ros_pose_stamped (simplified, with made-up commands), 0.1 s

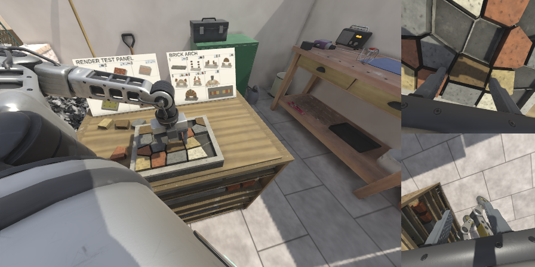R 345 -383 208, 0 0 -100, -72 -70 1, 58. L 298 324 96, 0 0 -100, 84 -55 0, 79. Base. Head 37 47. Camera 103 48 498, 54 41 -73, 60 -80 0
right_pose: {position: {x: 0.3448, y: -0.3832, z: 0.2079}, orientation: {x: 0.922, y: -0.388, z: -0.001, w: 0.003}}
right_gripper: {position: 0.0582}
left_pose: {position: {x: 0.2983, y: 0.3235, z: 0.0956}, orientation: {x: 0.880, y: 0.474, z: -0.001, w: 0.001}}
left_gripper: {position: 0.0794}
base: {forward: 0.0000, left: 0.0000, turn_left: 0.000}
head: {pan: 0.648, tilt: 0.821}

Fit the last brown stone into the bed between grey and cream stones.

left_pose: {position: {x: 0.2956, y: 0.3453, z: 0.1126}, orientation: {x: 0.859, y: 0.512, z: -0.001, w: 0.001}}
left_gripper: {position: 0.0664}
